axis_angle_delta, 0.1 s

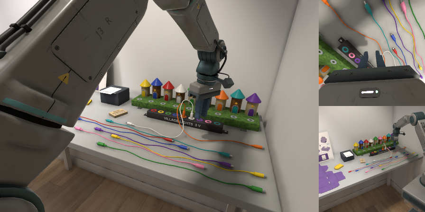R 613 -222 952, 3 3 -100, -73 68 0, 22. Base. Camera -2 -196 1228, 90 19 -38, 22 -98 3

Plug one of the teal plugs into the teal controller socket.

position: -2.3 -0.7 -0.4; rotation: -0.67 0.57 0.48 16.6
base: 0.0 0.0 0.0
